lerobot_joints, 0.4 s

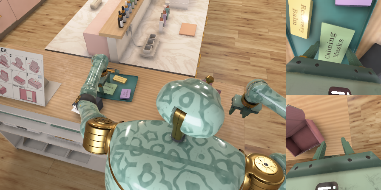R joints 84 58 -74 120 112 -106 93, 461 -242 161, 17 8 -98, 1 -100 -8, 50. L joints 57 39 -25 52 81 -115 -61, 565 486 20, 1 1 -100, -100 3 -1, 84. Torso joints 299. Base. Camera -229 -1 1007, 61 19 -76, 28 -96 -2
{"right_j1.pos": 83.5, "right_j2.pos": 58.4, "right_j3.pos": -74.1, "right_j4.pos": 120.1, "right_j5.pos": 111.8, "right_j6.pos": -105.9, "right_j7.pos": 93.1, "right_grip.pos": 45, "left_j1.pos": 56.6, "left_j2.pos": 38.6, "left_j3.pos": -24.6, "left_j4.pos": 52.0, "left_j5.pos": 81.2, "left_j6.pos": -114.6, "left_j7.pos": -60.9, "left_grip.pos": 76, "t1.pos": 299.0, "forward.pos": 0.0, "left.pos": 0.0, "turn_left.pos": 0.0}

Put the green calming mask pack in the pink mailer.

{"right_j1.pos": 83.5, "right_j2.pos": 58.5, "right_j3.pos": -74.1, "right_j4.pos": 120.1, "right_j5.pos": 111.8, "right_j6.pos": -105.9, "right_j7.pos": 93.1, "right_grip.pos": 45, "left_j1.pos": 56.8, "left_j2.pos": 39.2, "left_j3.pos": -24.3, "left_j4.pos": 53.3, "left_j5.pos": 82.6, "left_j6.pos": -116.6, "left_j7.pos": -59.5, "left_grip.pos": 71, "t1.pos": 299.1, "forward.pos": 0.0, "left.pos": 0.1, "turn_left.pos": 0.0}
